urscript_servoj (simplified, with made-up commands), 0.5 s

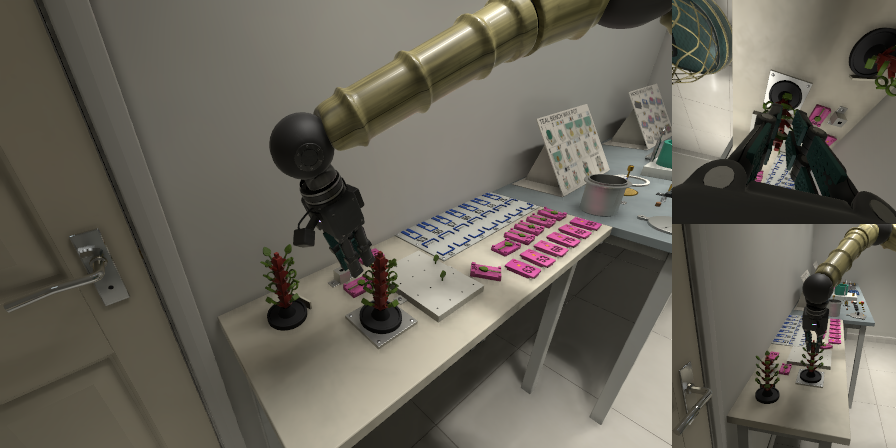R joints 111 -5 59 74 -66 -86 -20, 767 173 190, -1 -35 -94, 100 -4 0, 17. Torso joints 660. Camera 400 473 506, 72 -52 -46, -61 -79 -7
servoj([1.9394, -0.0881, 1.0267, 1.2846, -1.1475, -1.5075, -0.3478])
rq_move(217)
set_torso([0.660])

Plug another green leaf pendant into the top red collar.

servoj([1.9380, -0.0828, 1.0124, 1.2965, -1.1615, -1.4911, -0.3497])
rq_move(255)
